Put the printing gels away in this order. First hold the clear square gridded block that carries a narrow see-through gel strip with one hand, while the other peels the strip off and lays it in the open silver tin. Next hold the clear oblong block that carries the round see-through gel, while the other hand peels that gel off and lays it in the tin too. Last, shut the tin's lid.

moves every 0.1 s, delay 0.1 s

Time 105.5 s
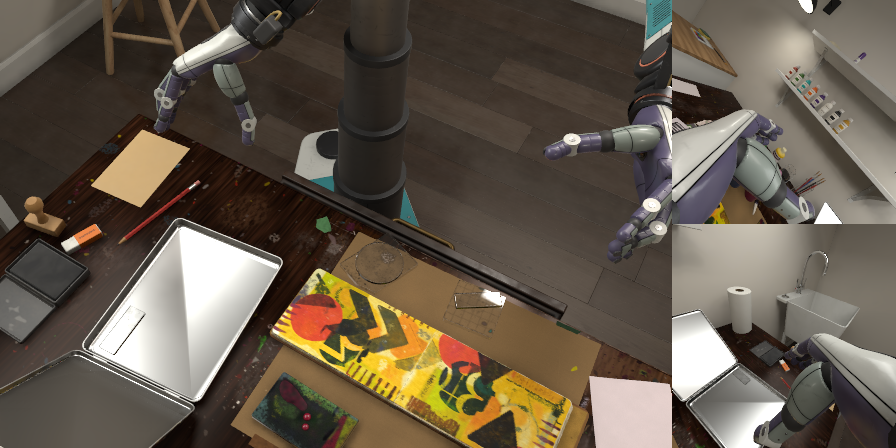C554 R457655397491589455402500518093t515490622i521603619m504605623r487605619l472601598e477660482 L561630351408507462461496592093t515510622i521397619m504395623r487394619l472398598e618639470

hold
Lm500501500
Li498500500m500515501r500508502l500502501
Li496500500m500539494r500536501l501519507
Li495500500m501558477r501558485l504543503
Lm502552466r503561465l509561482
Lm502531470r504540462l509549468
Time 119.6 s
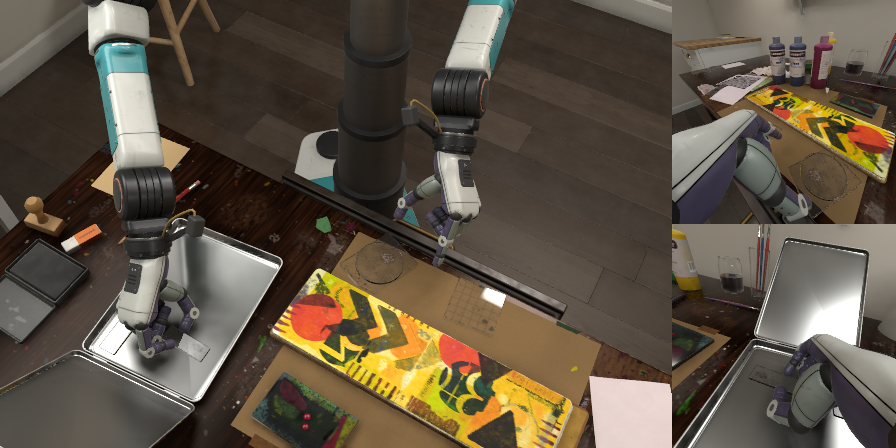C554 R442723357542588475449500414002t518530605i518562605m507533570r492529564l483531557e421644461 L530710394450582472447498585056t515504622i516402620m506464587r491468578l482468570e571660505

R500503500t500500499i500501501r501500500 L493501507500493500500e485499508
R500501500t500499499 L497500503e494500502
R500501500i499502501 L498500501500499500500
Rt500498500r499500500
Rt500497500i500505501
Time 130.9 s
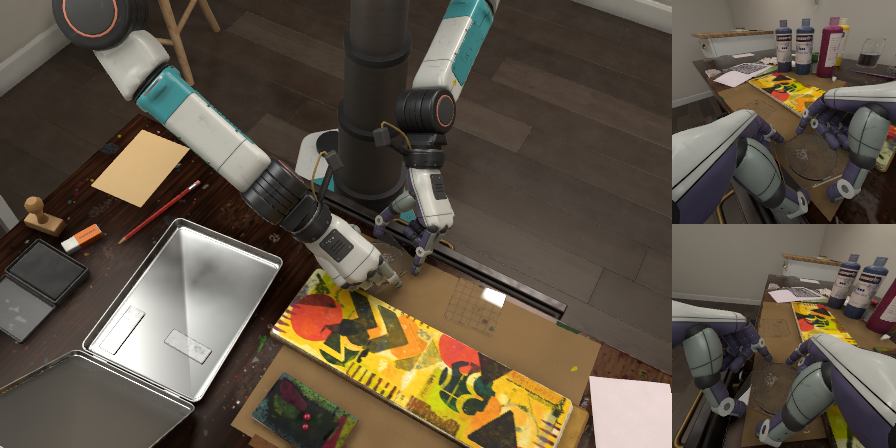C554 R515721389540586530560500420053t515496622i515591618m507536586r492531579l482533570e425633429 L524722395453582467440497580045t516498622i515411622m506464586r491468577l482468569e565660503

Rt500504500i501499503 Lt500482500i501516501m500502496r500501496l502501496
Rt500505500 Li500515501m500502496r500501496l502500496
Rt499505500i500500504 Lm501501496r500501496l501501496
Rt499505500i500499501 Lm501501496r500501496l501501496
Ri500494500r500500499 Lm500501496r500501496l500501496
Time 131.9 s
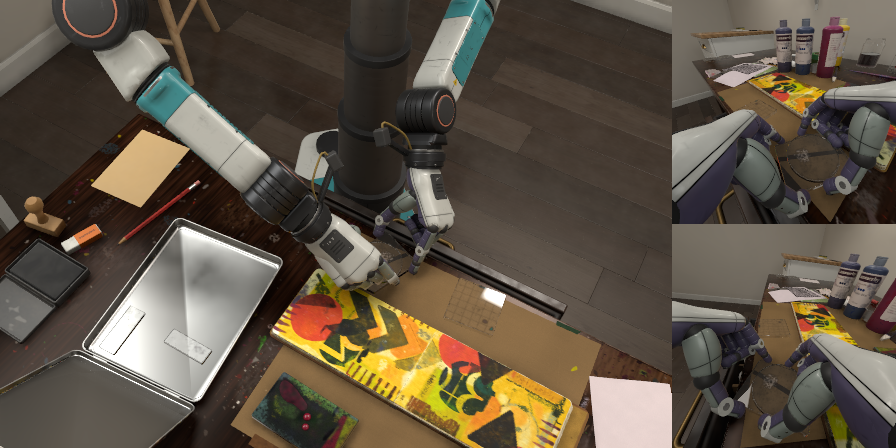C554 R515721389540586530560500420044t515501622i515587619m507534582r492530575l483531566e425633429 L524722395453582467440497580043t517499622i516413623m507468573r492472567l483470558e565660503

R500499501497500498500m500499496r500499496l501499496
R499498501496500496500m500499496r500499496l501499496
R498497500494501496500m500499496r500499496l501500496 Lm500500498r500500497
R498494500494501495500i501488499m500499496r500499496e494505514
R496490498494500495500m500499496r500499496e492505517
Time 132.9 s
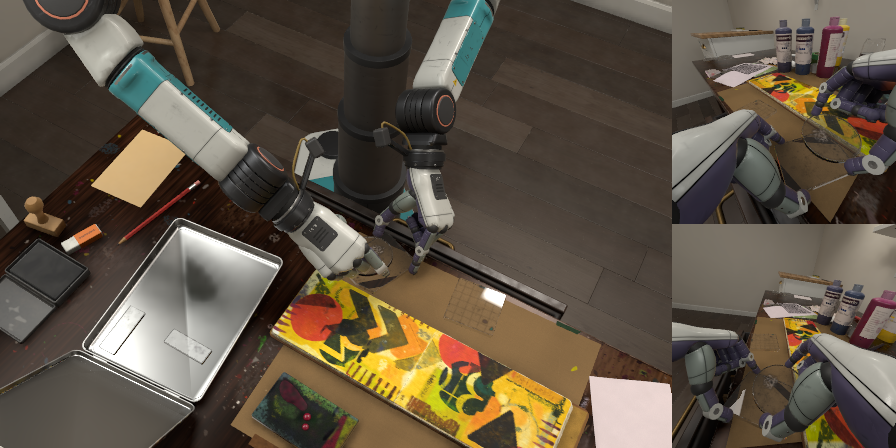C554 R510711386545586523560490420041t515502622i515585618m507532572r492528566l484531557e418626428 L524722395453582467440497580043t517499622i516414623m507468570r492472564l483469557e565660503

hold
hold
hold
hold
R490494500501506499500 Lt499486500i500510501r500500499
R479488499502512498500 Lt500495500i500503500l500500501
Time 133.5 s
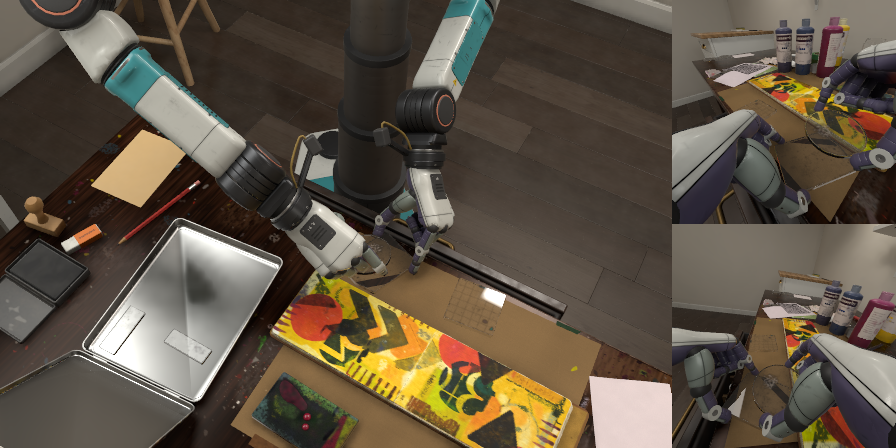C554 R510710385545586523559490420042t515502622i515585618m507533570r493529565l483531557e417625427 L524722395453582467440497580043t517499622i516414623m507468570r492472564l483469557e565660503

R467486499502517498500e477504542 L500500500t500501500i500499500r499500500l499500500
R460486499502521497500e477505551 Lr499500500l501500500
R458490498502524497500e483508556 L500500500t500501500i500499500r500500499l501500500
R458494496502524497500e492512557 L500498500t500501500r501500500l501500500
R458498496502524497500e501515556 L502490501t499503500i500497500
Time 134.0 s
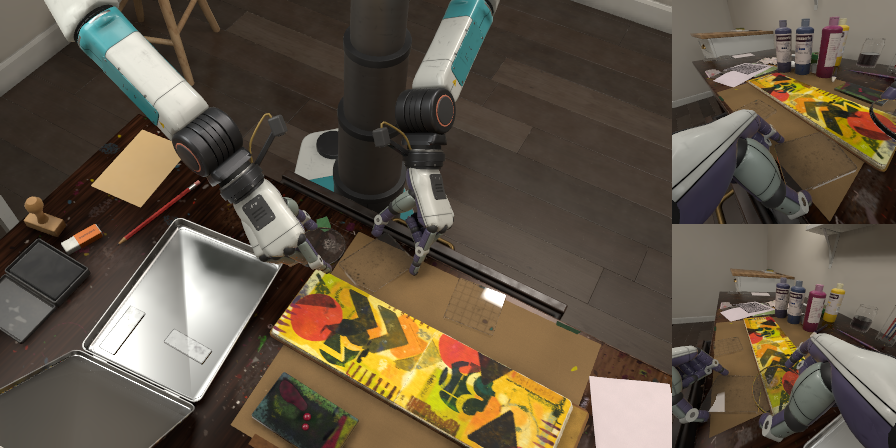C554 R490703384555583508525492404042t515502622i515585618m507533570r493529565l483531557e406627451 L523722395453582467440498580046t517500622i516411622m507468570r492472565l483469556e565660503

R457501497502524497500e508516554 L504480503t499507500i500493499m500499505r500500503l500501504
R458504498502525497500e514517552 L507473506t499508500i500490498m500498509r499500503l499500509e516499508
R458506499502525497500 L510469510t499505500m500497510r499498507l499500507e527498507
R458507498502525498500 L515467514t499500500m500497509r499499506l499498509e531496511
R459508498502524498500 L518468518t499498500m499498508l500498507e522495519
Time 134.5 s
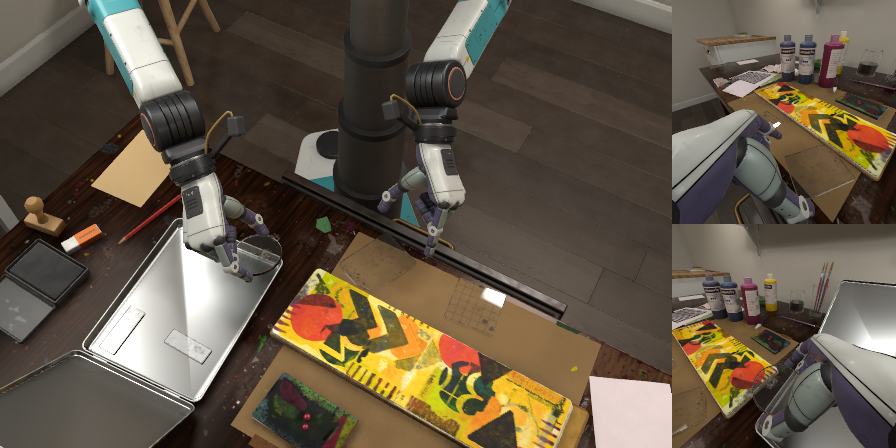C554 R466704381558580485480496402042t515502622i515585618m507533570r493529565l483531557e410635478 L527709399453582467440498580060t516508622i516402620m507466579r492471571l482470563e572660506

R462514499502523497500 L520471520t500497500m499499506r500499503e517493524
R466520498502520497500t502515500r499500498 L519474519t500498500r500499503l501499503e518492521
R477527498501512499500 L515481515m500499502r500499503
R489530498500505500500 L510488510l500499502
R497526499 L505494504
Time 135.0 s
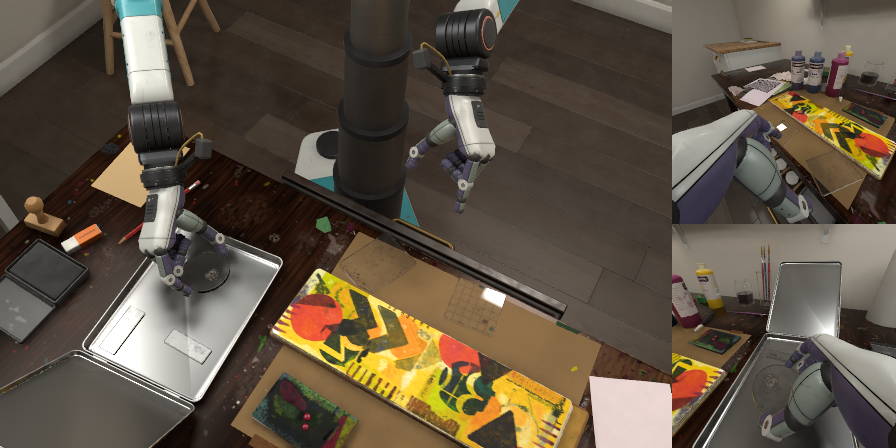C554 R448714380553579469449500414042t516502622i515585618m507533570r492528564l483531557e422643490 L537695408453582467440498580058t515505622i516401620m506464586r492469577l482468569e583656516

R500517500t501511500i501491500r500500499 L501498501
R501509500t500504500i500497500
R501504500t500500501i500500501r500501500l501500500
Rt500499500i500500501r499500500l501500500
R500501500i500500502r500500499l500500501
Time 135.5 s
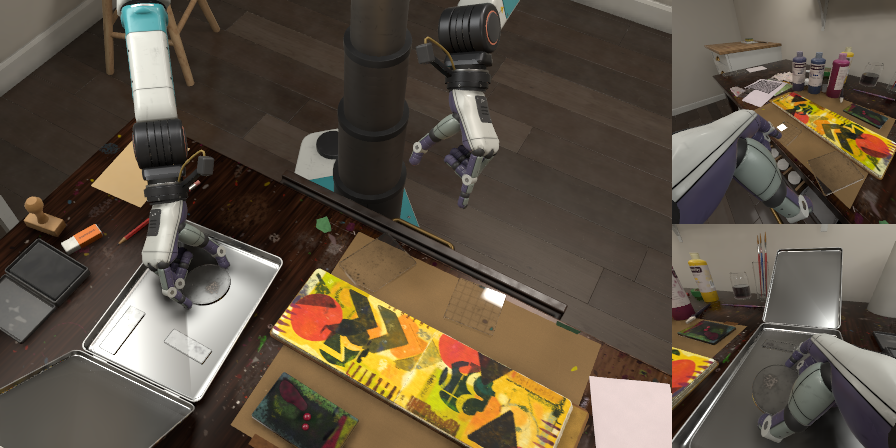C554 R448721379553579469449500414044t516501623i515587618m507533570r492529565l483531556e425646487 L538695409453582467440498580058t515505622i516401620m506463587r492469578l481468570e584655518

Rt500499500i500500503r500500499l499500500
Rt499498500i500502503l500500501
Rt499495500i501506501m500500505r500500503l500500504
Ri501507500m500501510r500501507l500500505
Rt498497499m500502511r499501505l500500507
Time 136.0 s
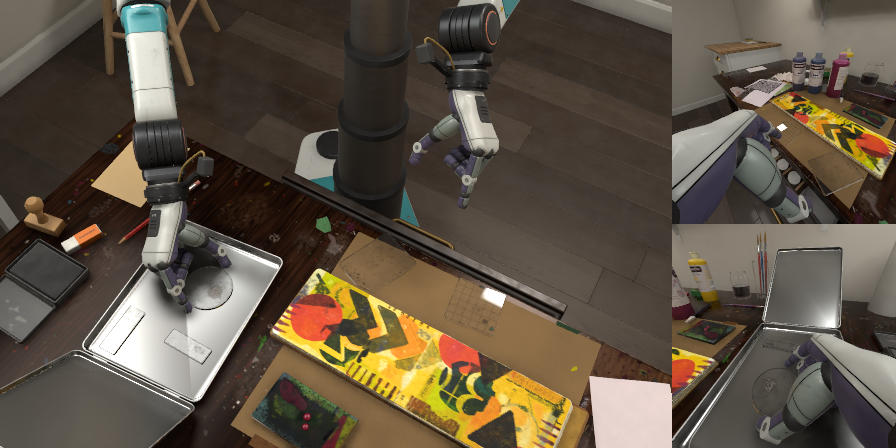C554 R448721379553579469449500414048t516498622i515590622m507533571r492529565l483531557e425646487 L538695409453582467440498580058t515505622i516401620m506463587r492469578l481468570e584655518

R500498500m500503510r499500503l500501509
R500488500m499502507r499502507l500501509
R498475499t500501500i500501500m499502505r500502507
R491466495499503497500t501502501r500501503
R482463489497505495500t501500500i500503499r500501501l500501502
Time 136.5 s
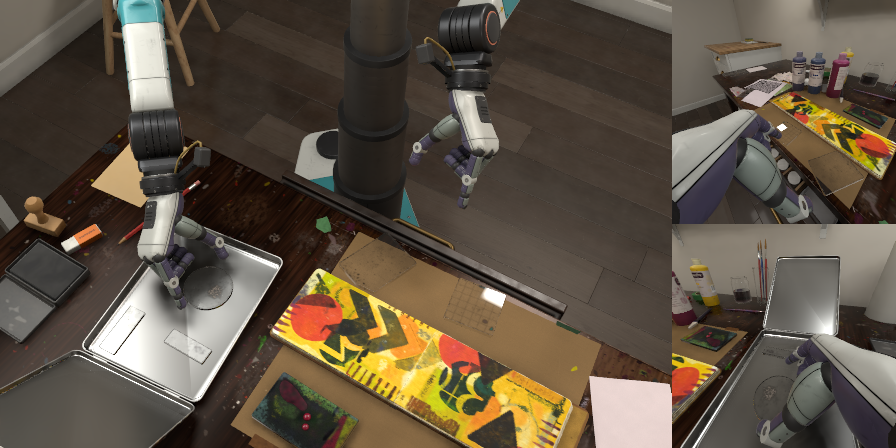C554 R447714379553578468448500414055t515496622i515596621m506536586r491531577l482532569e424644489 L538695409453582467440498580058t515505622i516401620m506463587r492469578l481468570e584655518

R471470482496508492500
R462479477496511489500t500499500
R457484474495513488500t500498500i500502499
R456486473494513488500
R456487473494513488500t500497500i500503499
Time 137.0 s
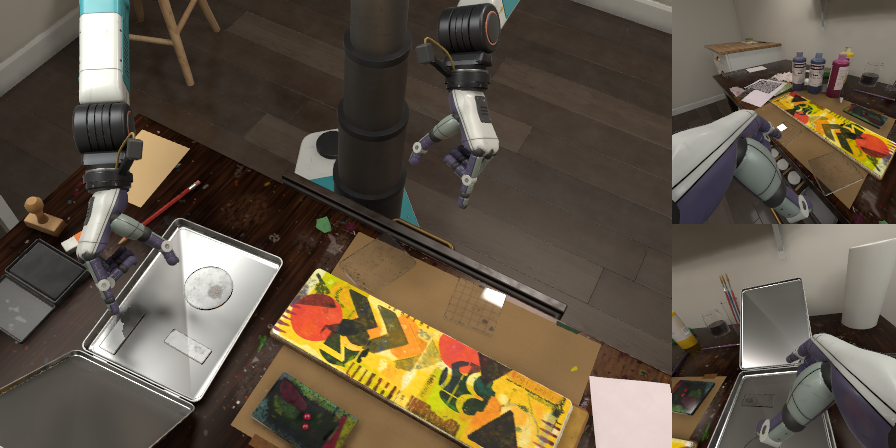C554 R429700367559565452433505426058t515495622i515599620m506536586r491532578l482532570e415639485 L538695409453582467440498580058t515505622i516401620m506463587r492469578l481468570e584655518

R456488474495513488500t500498500i500501500
R459488475495513489500t500496500i500503499
R463489477495512490500t500498500i500501500
R473492483496509492500t500497500i500502499
R482494489498505495500t500499500
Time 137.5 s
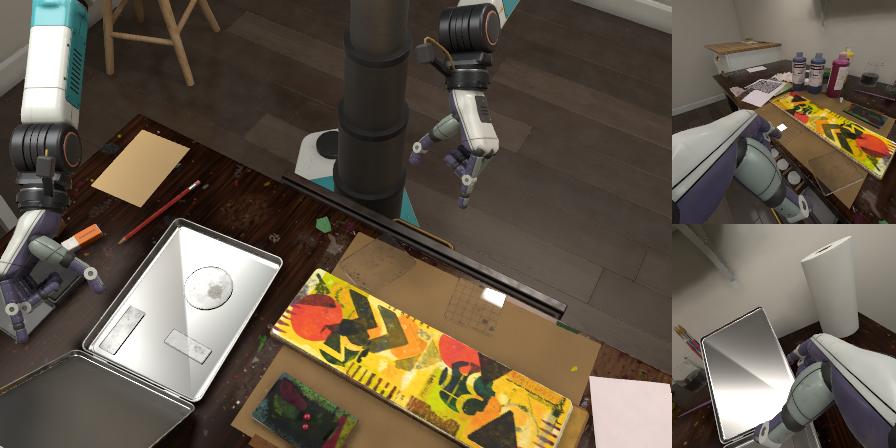C554 R408694353558548434421514440063t515491622i515602619m506536586r491532578l482532570e408633472 L538695409453582467440498580058t515505622i516401620m506463587r492469578l481468570e584655518

R491497495499503498500
hold
hold
hold
hold
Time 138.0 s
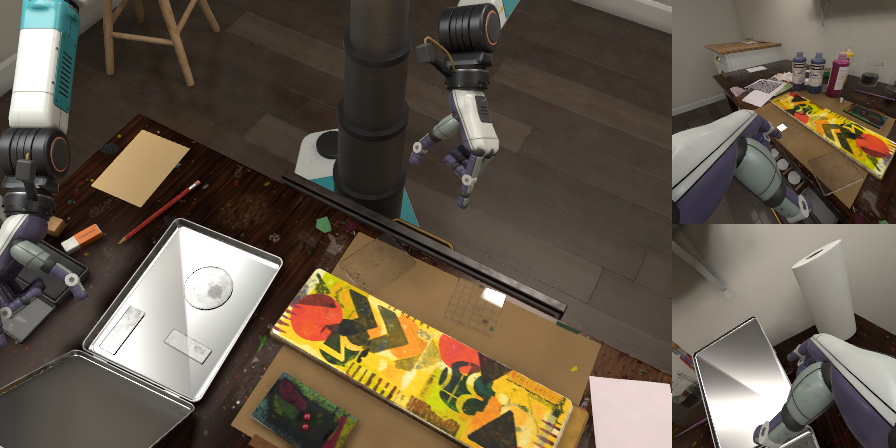C554 R403692350556544430418516444065t515490622i515603619m506536586r491532578l482532570e406632469 L538695409453582467440498580058t515505622i516401620m506463587r492469578l481468570e584655518

R500500500
Rm500500501
Ri502501500m500505509r500501503l500500502
Ri504501500m498525528r498507523l499504513
Ri505500500m498544534r495535542l494523531
Ri504500500m499555526r496567537l491549532
Rm500541511r498565518l490560516
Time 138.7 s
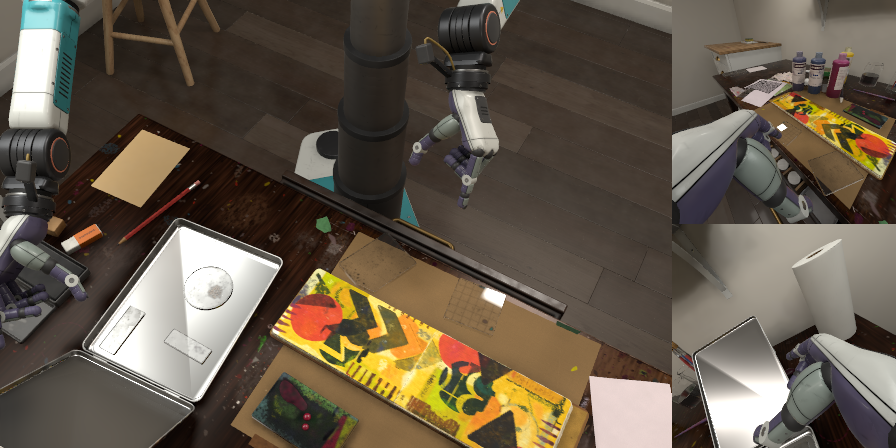C554 R403692350556544430418516444075t515490622i519604619m504557612r490540601l480537585e406632469 L538695409453582467440498580058t515505622i516401620m506463587r492469578l481468570e584655518

Rm500524501r500541501l494546500
Rm500514499r501516497l499522494
Rl501508496
R498502496500501499500t500504500i500497501m500495500r500498499l501498501
R495506489499503497500t500507500i500494502m500488500r500493500l501496502
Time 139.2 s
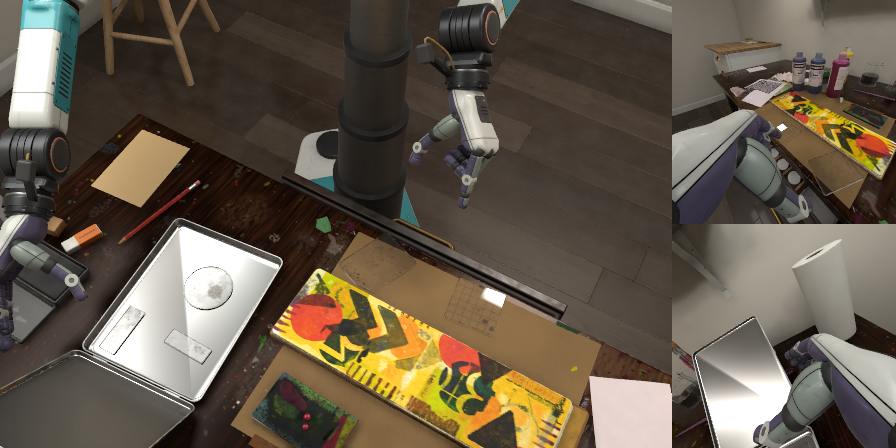C554 R403692350556544430418516444093t515490622i521603619m504602623r488605620l471597601e406632469 L538695409453582467440498580058t515505622i516401620m506463587r492469578l481468570e584655518

R492509482498505495500t500510500i500491503m500488500r500490499
R488512478497506494500t500511500i500492503m500490500r500490499l500495502
R487513475497507493500t500511500m500495500r500490500l500494502 L500500500
R485513473497507493500t500505500i500494501m500496500r500495500l500495502
R489513475498507494500t500503500m500498500r500495500
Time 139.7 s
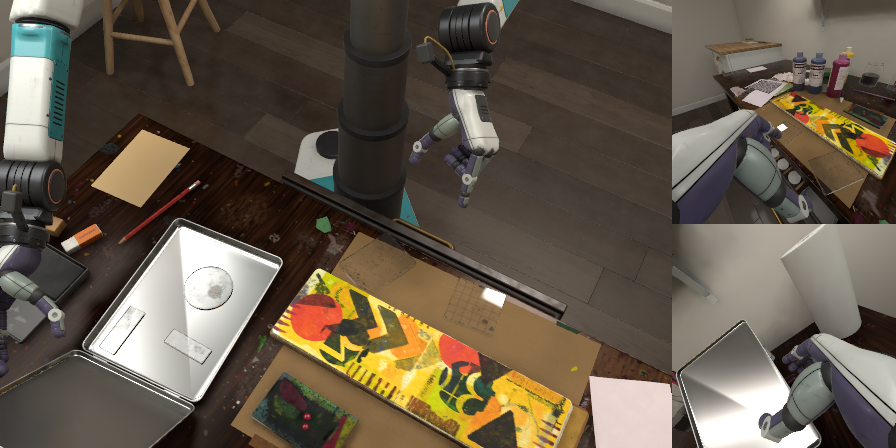C554 R399697340554535423416522451073t515503622i521594622m504589623r488592619l472591603e407630453 L538695409453582467440498580058t515505622i516401620m506463587r492469578l481468570e584655518

R496510477498506495500t500501500i500496501l500502500
R506508481499504496500t500502500i500496501l500500501
R512504485t499500500i500496501
R515502490t500505500i500494501m500498500
R514500493t500501500i500499500m500499500
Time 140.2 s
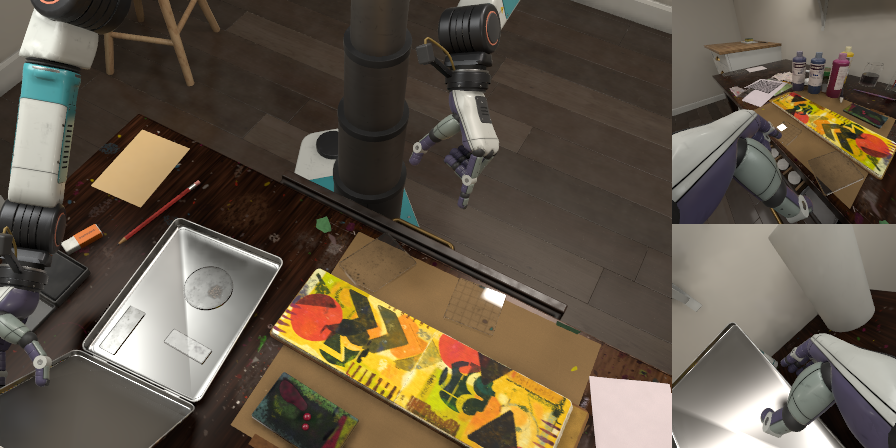C554 R398702328550528418414528457064t515507622i521587623m504587623r488587619l472589604e417632436 L538695409453582467440498580058t515505622i516401620m506463587r492469578l481468570e584655518

R510496498500499501500t500504500m500499500r500498500l500498501
R506490504498496503500t500499500i500504500m500499500l500499500
R502485509497493505500t500502500i500499500m500497500r500497500l500497501
R502481512497492506500i500501500m500499500r500496500l500496501
R503479514497490507500t500507499i500498500m500498499
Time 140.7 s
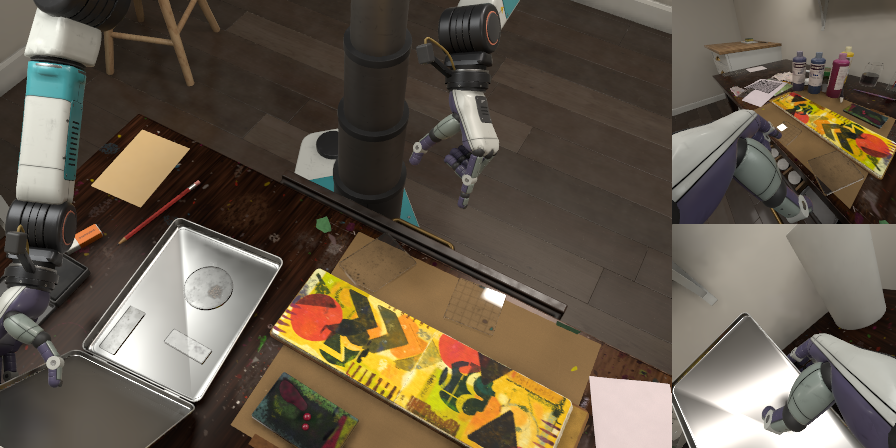C554 R403698328553529420415523452061t515510622i521587623m504585623r488585619l472587605e415632441 L538695409453582467440498580058t515505622i516401620m506463587r492469578l481468570e584655518

R504478516496488507500t500512499i500496501m500498500
R505478518496486507500t500509499m500498500
R507479521497484508500t501508499i500495500m500498500
R508480523497483509500t500501500i500499500m500499500
R509482524496482509500t500503500i500498500
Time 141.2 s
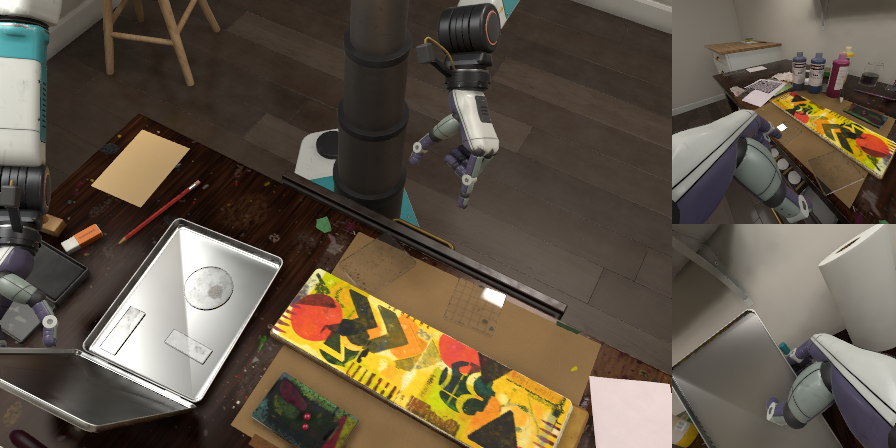C554 R405687338566533432426508433046t515521621i521582624m504582623r488582619l472583606e402621449 L538695409453582467440498580058t515505622i516401620m506463587r492469578l481468570e584655518

R509484524495482510500t500502500i500497500m500497500r500498500l500498501
R509486524495483511500t500506499i500494500m500496500r500496500l500496501
R509489524495484513500t500503499i500496500r500495500
R510492523494485515500t500507498i500494499m500494499r500494500l501495501
R512496523493487516500t500507499i500493499m500492499r500494500l501495501
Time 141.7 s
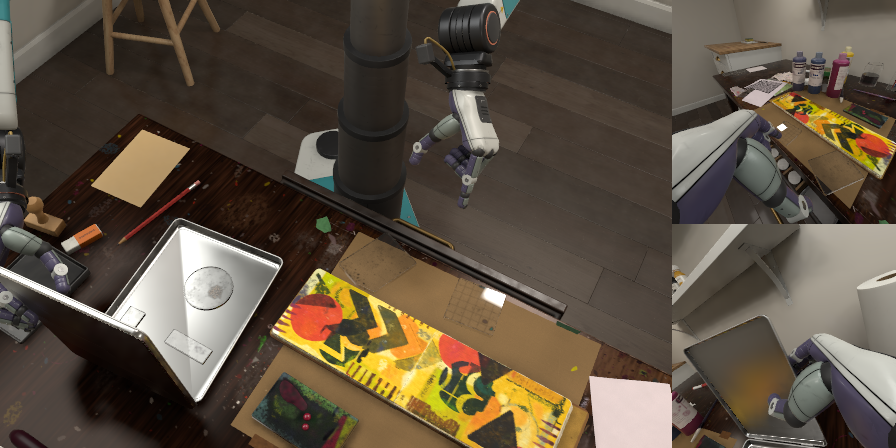C554 R411680351576543452452489413036t516526620i521577623m504578623r488579619l472580607e394608452 L538695409453582467440498580058t515505622i516401620m506463587r492469578l481468570e584655518

R513499524493488515500t499496502i500496500m500498501r500498500l500499500
R514502526493489515500i500499500m500502501r500499500l500499500
R515505527492489514500t499492502i500501500m500501501
R516509527491489514500t500494501i500503500m500501500r500501500l500501500
R516511527491489515500l500501500
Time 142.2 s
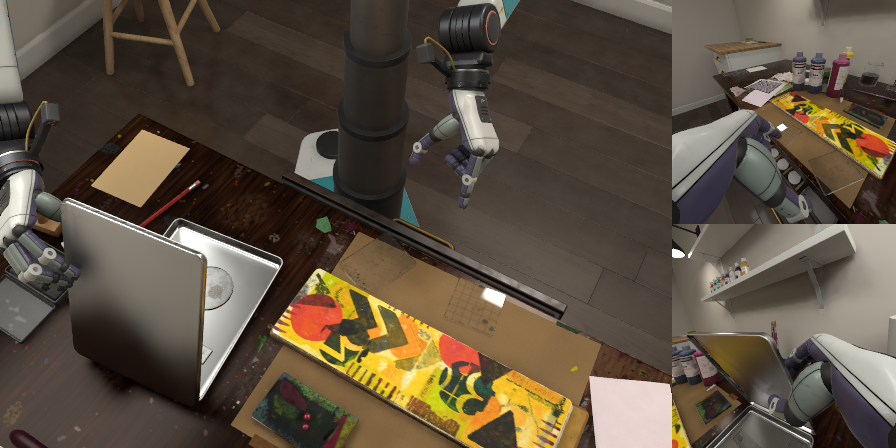C554 R418681365571559462479466408034t515524622i521572623m504575623r488574619l472576607e390601456 L538695409453582467440498580058t515505622i516401620m506463587r492469578l481468570e584655518

R516514527491490515500t500496500i500503500m500502500r500502500l500502500
R516516526490490515500r500502500
R515519524489490514500i500502500m500502500r500502500l500502500
R514520522489491513500t501498500i500502500m500502500r500502500l500502500
R513521520490492512500t501497500i500503500m500503500r500503500l500503499
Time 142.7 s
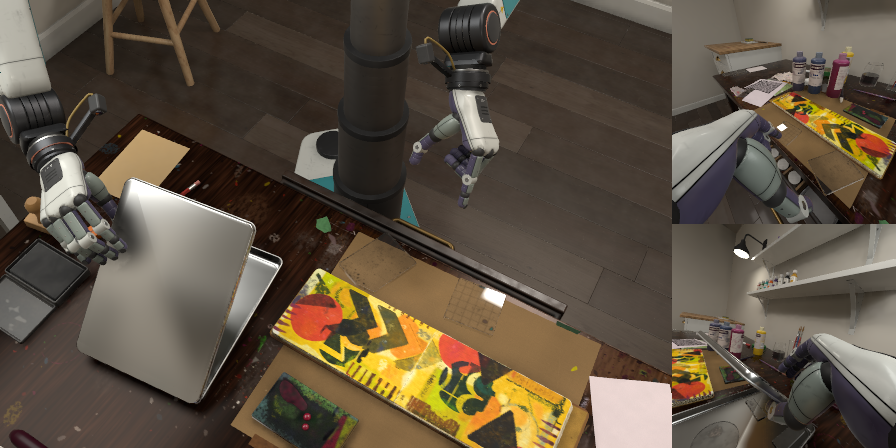C554 R426689380559571462509447416043t514518622i521576623m504576623r488577619l472578607e390604462 L538695409453582467440498580058t515505622i516401620m506463587r492469578l481468570e584655518

R511522519491493512500t501496500i500503500
R509521516492494512500m500502500r500502500
R508520514494495511500t501497500i500502500m500502500r500503500l500502499
R506519512495496510500t500497500i500503500m500503500r500503500l500503499
R505518510496497509500
